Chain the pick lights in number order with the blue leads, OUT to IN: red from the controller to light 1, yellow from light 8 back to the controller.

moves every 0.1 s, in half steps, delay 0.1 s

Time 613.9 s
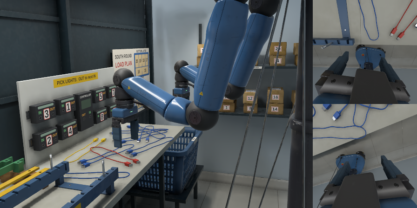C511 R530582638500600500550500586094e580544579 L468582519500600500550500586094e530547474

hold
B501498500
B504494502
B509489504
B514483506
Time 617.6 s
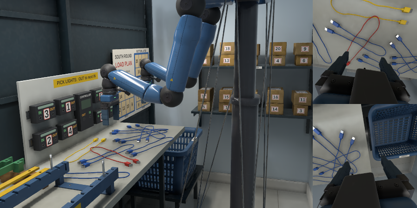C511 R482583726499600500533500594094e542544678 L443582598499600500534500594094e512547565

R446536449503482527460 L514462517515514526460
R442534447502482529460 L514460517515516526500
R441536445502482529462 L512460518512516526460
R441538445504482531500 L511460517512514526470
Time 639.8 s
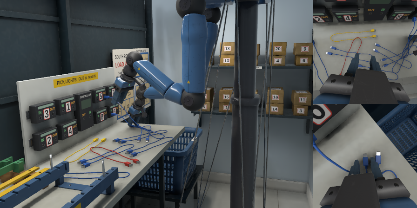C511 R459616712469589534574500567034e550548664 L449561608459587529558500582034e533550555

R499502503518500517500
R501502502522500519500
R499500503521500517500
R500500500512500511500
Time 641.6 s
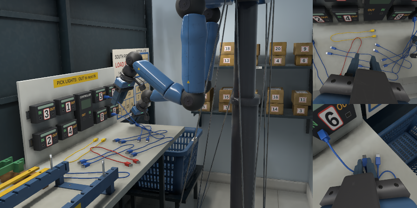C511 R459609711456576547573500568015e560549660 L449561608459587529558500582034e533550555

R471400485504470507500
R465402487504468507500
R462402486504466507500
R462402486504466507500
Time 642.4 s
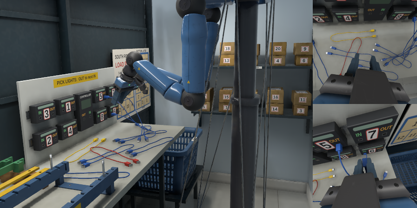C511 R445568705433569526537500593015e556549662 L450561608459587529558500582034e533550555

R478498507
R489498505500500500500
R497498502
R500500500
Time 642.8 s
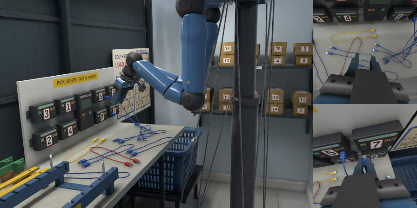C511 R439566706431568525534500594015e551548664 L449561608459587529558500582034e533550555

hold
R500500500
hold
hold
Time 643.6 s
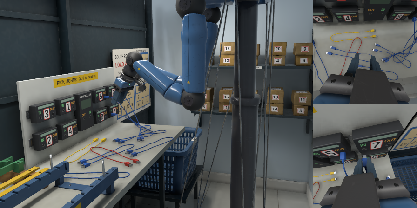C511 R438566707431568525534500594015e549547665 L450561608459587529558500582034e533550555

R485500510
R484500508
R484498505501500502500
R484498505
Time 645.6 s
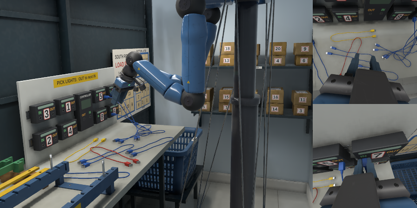C511 R431566710431568525534499594015e543546667 L449561608459587529558500582034e533550555

hold
R503498498
hold
hold
hold
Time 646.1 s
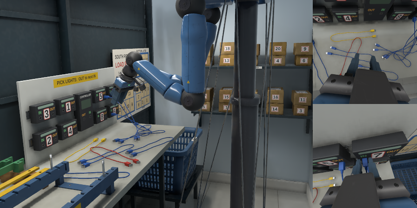C511 R431566710431568525534499594026e544546667 L449561608459587529558500582034e533550555

R504496499500500500508
R523478495500502500500
R546466489499506498500
R567490492496516498500
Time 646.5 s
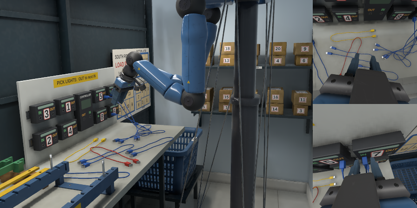C511 R435563709432568526536499593034e547547666 L449561608459587529558500582034e533550555

R579528501495528496500
R579552508497534495500
R570562516497536495500
R563568523497534495500
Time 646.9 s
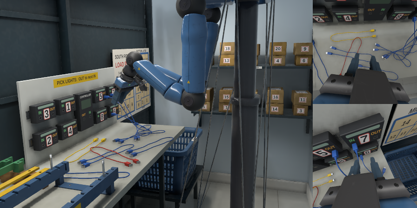C511 R450568709439571536552501586034e557549662 L450561608459587529558500582034e533550555

R559572528497534495500
R557574530497536495500
R556576531497534495500
R553578530497532495500
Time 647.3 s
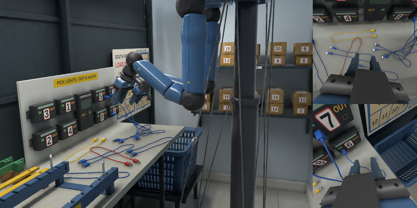C511 R463583715453574548573501569034e565550659 L449561608459587529558500582034e533550555

R544580531497530495500
R517578530498520497500
R492570524
R480544510500502500500
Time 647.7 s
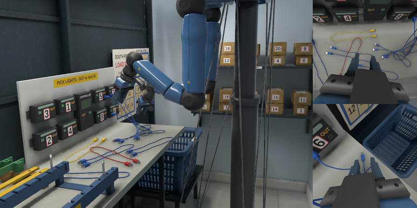C511 R471603723467576555585500552034e563549660 L450561608459587529558500582034e533550555

R476518496
R482504490
R490498492
R497498495
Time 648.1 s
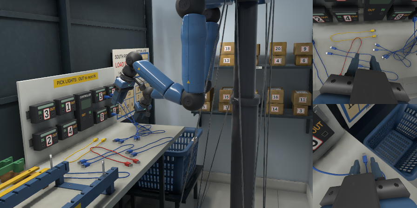C511 R467608723467576555586500551034e560549661 L449561608459587529558500582034e533550555

hold
hold
hold
hold
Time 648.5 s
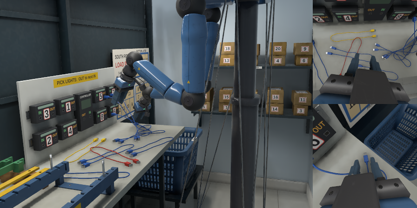C511 R466607722467576555586500552034e559549661 L449561608459587529558500582034e533550555

R497522509
R491544520
R491542520
R493528514
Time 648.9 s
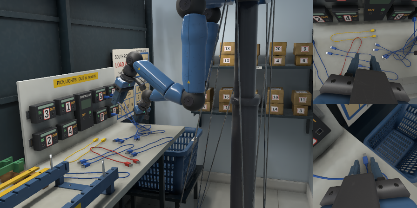C511 R465613725467576555586500552034e557549662 L450561608459587529558500582034e533550555

R497514507
hold
R502500499
R500500500500500500466
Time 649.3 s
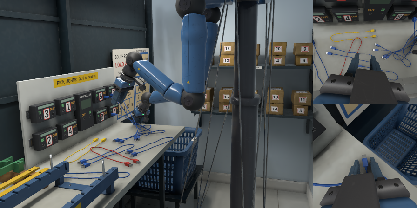C511 R465616726467576555586500552034e554548663 L449561608459587529558500582034e533550555

R500500500
hold
hold
hold
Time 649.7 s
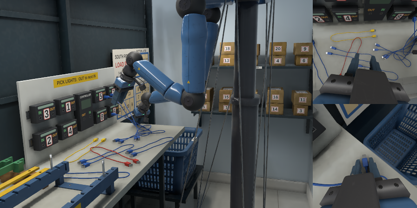C511 R464616726467576555586500552016e554548663 L449561608459587529558500582034e533550555

hold
hold
hold
R499468491500492500500
R496440486501482502500
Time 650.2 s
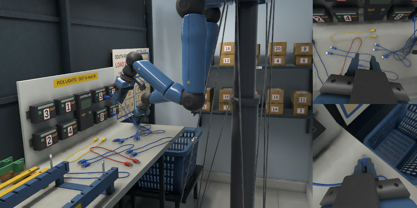C511 R465616726467576555585500552015e556549663 L449561608459587529558500582034e533550555

R490442488502474503500
R481456493502468503500
R475466495502464503500
R475474497502462503500
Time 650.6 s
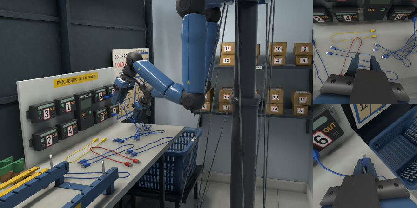C511 R462605724456575549575500567015e560549661 L450561608459587529558500582034e533550555

R473478499502462503500
R469478501502462503500
R463478502502462503500
R459478503504464502500
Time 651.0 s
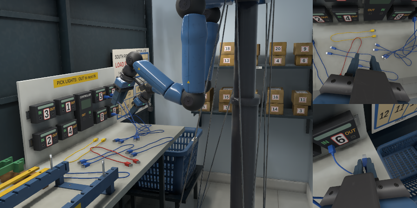C511 R455599723440573533549501587015e558549664 L449561608459587529558500582034e533550555

R461484506504476502500
R465492508501486502500
R476496506
R486498504
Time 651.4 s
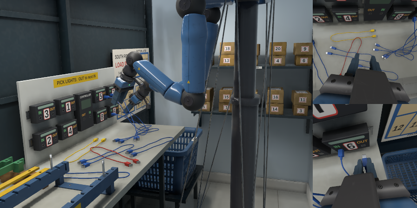C511 R447596725434572524534500594015e552548668 L449561608459587529558500582034e533550555

hold
hold
hold
R500500500
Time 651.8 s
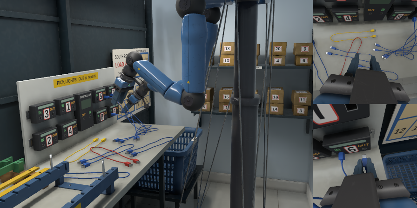C511 R446596725434572524534500594015e551547668 L449561608459587529558500582034e533550555

hold
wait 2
R493498504
R489498509499500498500
R486498511
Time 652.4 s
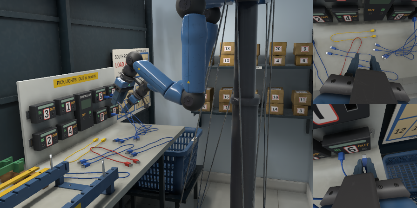C511 R445596726435572524534500594015e550547669 L449561608459587529558500582034e533550555

R485498510
R484498508
R484500505
R484500505
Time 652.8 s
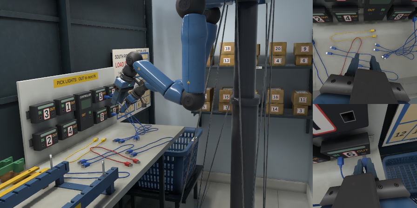C511 R441596728435572524534500594015e546546672 L449561608459587529558500582034e533550555

R483500506
R477502508501500502500
R470504510502500503500
R473504510
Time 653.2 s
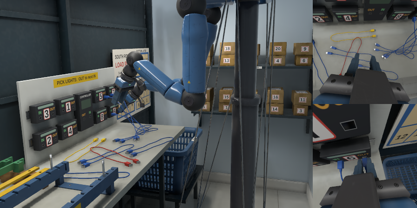C511 R439596729435572524534500594015e544545673 L450561607459587529558500582034e533550555

hold
hold
R493500504500500500500
R503498501499500498500
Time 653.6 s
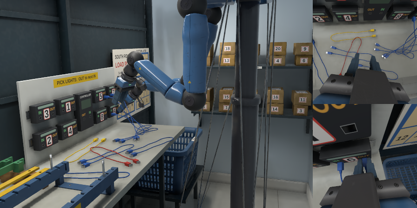C511 R438596729435572524534500594015e543545673 L450561607459586529558500582034e533550555

R504498499
R503498498
hold
hold
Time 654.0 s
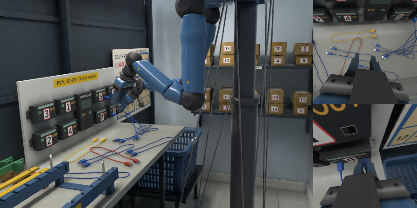C511 R438596729436573523534500594015e543545673 L449561608459587529558500582034e533550555

R502498499500500500511 L486522516504514502500
L474546534508530505500
L468554540509536503500
R503498498 L467554538509536503500
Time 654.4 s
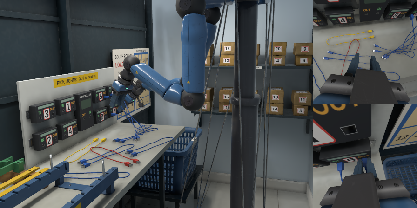C511 R438596729436573524534500594020e543545673 L446568613463585537569498573034e532550556

L468552540510536505500
R504496499500500500508 L470552538510536505500
R523474492500498500500 L470552538510536505500
R546452482499498498500 L470554538509536506500
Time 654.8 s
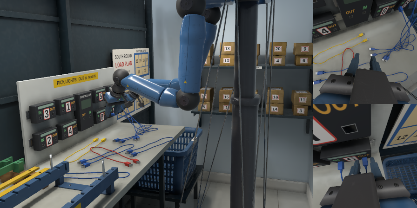C511 R439595729436573524535500594034e544545673 L440578620471581551584496554034e527550558

R568444473499494496500 L471552536509536506500
R583446465499490491500 L472550535509536503500
R590450463498488489500 L472550535509536503500
R590454463498488489500 L471552536509536506500
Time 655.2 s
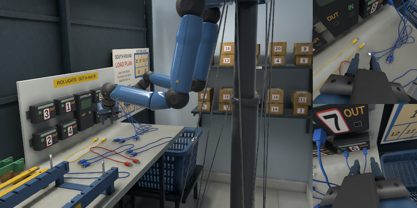C511 R455583722438576520529499596034e558549665 L432592630487576564597496525034e513547563

R590454463497488488500 L469554537508536505500
R592454462497486488500 L471552536508534505500
R593454463497486488500 L479542526507528503500
R591454464497488488500 L486530519504520502500
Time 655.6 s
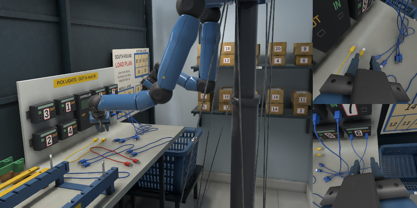C511 R473574715442581513521499598034e566550659 L426602637500571570600499501034e499543568

R589456464498488489500 L493518512504512502500
R583460465496488491500 L496510505501506502500
R564468473497490492500 L498504501
R541480483498494494500
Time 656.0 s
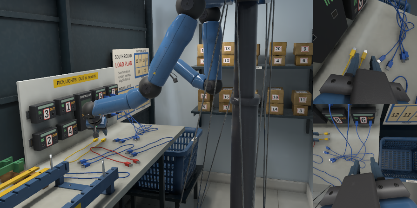C511 R494563706448585506511500599034e574549651 L424607640507569572599500490034e490538572

R522490490 L500502500500500500500
R511494495499498498500
R506496498
hold
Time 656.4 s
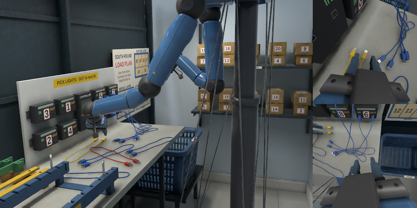C511 R498561704450586504509500600034e575549650 L424607640507569572599500490034e490538572

hold
L503522512
L506544524
L504542524
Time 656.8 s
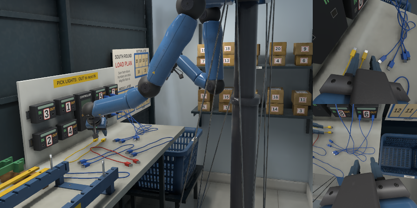C511 R498561704450586504509500600034e575549650 L424609641507569572599500490034e488537573

L501530516
L501514509
hold
hold
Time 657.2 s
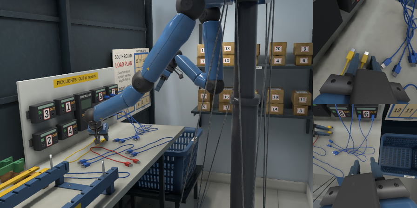C511 R498561704450586504509500600034e575549650 L425616645507569572599500490034e483533576

L502498499500500500466
hold
hold
hold
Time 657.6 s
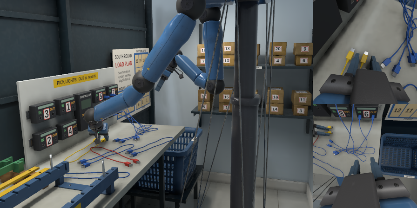C511 R498561704450586504509500600034e575549650 L425616645507569572599500490034e483533576

L500500500
hold
hold
hold
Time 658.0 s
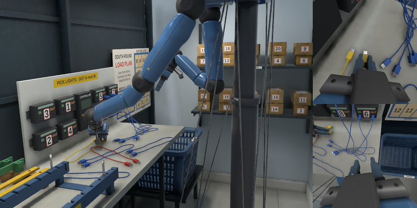C511 R498561704450586504509500600034e575549650 L425616645507569572599500490015e483533576

L498472494500496500500
L498442489500494500500
L501426494500486500500
L505418508500474500500
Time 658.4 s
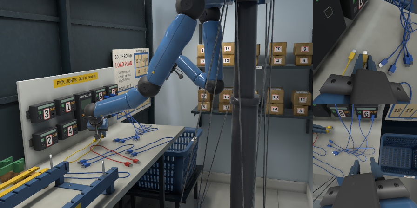C511 R498561704450586504509500600034e575549650 L424606643503570571600500496015e493539572

L508418519502466499500
L506422524502464499500
L504428528500464500500
L504432531501462502500
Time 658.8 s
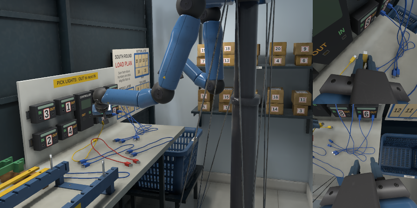C511 R498561704450586504509500600034e575549650 L426591647487570570598500519015e503544570

L506438534503462501500
L508446538502462499500
L511458546500462500500
L512470555500464500500
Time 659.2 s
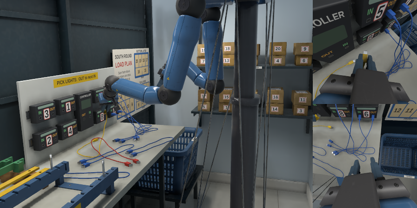C511 R498561704450586504509500600034e575549650 L427578655467570564589500546015e510546571

L512484559500464500500
L513504563500462500500
L513522561500462500500
L512534555502462499500
